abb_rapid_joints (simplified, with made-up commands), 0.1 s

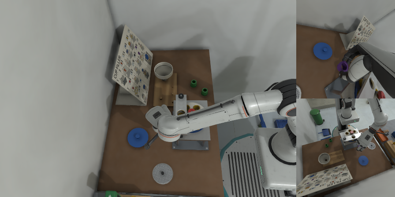R joints -7 24 92 -63 71 59, 682 -48 127, -15 -11 -98, 60 -80 0, 43, tips 22 34 176, 33 99 178, 9 98 178, -14 60 80, -31 59 73. Torso joints 376. Base. Camera 596 445 1173, 13 -53 -84, -99 -8 -10
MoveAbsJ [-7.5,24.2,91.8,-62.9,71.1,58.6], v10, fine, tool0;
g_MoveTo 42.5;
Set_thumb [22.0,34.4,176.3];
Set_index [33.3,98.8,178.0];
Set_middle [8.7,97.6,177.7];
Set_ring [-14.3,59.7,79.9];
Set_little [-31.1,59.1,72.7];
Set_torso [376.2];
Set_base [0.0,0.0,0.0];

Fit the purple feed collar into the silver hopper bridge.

MoveAbsJ [-6.9,19.1,91.8,-61.2,71.6,50.2], v300, fine, tool0;
g_MoveTo 28.1;
Set_thumb [22.0,45.6,174.2];
Set_index [32.6,93.5,177.1];
Set_middle [8.7,91.7,176.4];
Set_ring [-14.3,60.5,79.1];
Set_little [-30.4,58.9,72.7];
Set_base [-0.1,0.0,0.0];
